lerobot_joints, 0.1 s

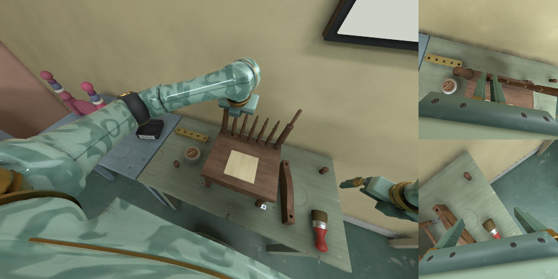R joints 17 61 -17 123 81 -109 -88, 428 -386 192, 32 -12 -94, -37 -93 -1, 110. L joints 75 21 -66 104 88 -125 -69, 543 73 303, 49 1 -87, 0 -100 -1, 11. Torso joints 339. Base. Head 21 52. Camera 135 27 649, 58 22 -79, 36 -93 0
{"right_j1.pos": 16.8, "right_j2.pos": 61.2, "right_j3.pos": -16.9, "right_j4.pos": 122.5, "right_j5.pos": 81.3, "right_j6.pos": -108.9, "right_j7.pos": -87.8, "right_grip.pos": 100, "left_j1.pos": 74.7, "left_j2.pos": 21.3, "left_j3.pos": -65.7, "left_j4.pos": 104.0, "left_j5.pos": 87.7, "left_j6.pos": -124.9, "left_j7.pos": -68.7, "left_grip.pos": 10, "t1.pos": 339.1, "forward.pos": 0.0, "left.pos": 0.0, "turn_left.pos": 0.0, "pan.pos": 21.0, "tilt.pos": 51.8}

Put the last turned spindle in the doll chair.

{"right_j1.pos": 16.9, "right_j2.pos": 61.2, "right_j3.pos": -17.0, "right_j4.pos": 122.4, "right_j5.pos": 81.4, "right_j6.pos": -109.0, "right_j7.pos": -87.8, "right_grip.pos": 100, "left_j1.pos": 73.8, "left_j2.pos": 21.4, "left_j3.pos": -65.9, "left_j4.pos": 103.9, "left_j5.pos": 86.4, "left_j6.pos": -124.0, "left_j7.pos": -69.4, "left_grip.pos": 0, "t1.pos": 338.8, "forward.pos": 0.0, "left.pos": 0.1, "turn_left.pos": 0.0, "pan.pos": 21.0, "tilt.pos": 51.8}
